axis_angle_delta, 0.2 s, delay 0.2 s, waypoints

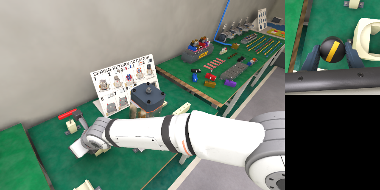R 685 378 911, 53 27 -80, 40 -92 -4, 47. Base. Camera 311 390 1451, 61 -46 -65, -54 -84 8

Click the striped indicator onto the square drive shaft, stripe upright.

position: -4.1 -4.5 5.0; rotation: 0.16 -0.86 0.48 17.8; gripper: 3.7
